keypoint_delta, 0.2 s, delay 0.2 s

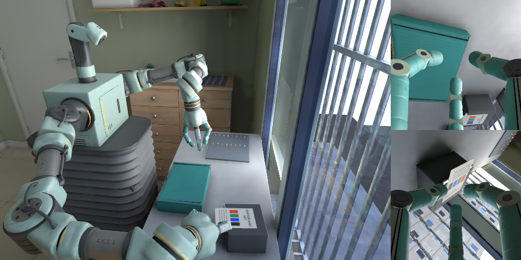R 34 501 462, 36 57 74, 25 -82 51, 25, tips 0 -21 146, 17 10 145, -18 10 145. L 5 476 852, 14 99 -2, 81 -10 58, 39, tips 0 28 147, 24 -14 146, -24 -14 146. Base. Camera 626, -1 44 90, 100 2 0

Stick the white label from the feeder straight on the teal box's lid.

R504561508511455533502455515t500502500i497499500m502498500 L500500500504500503496501498t500499500i500500500m500500500 B500500500
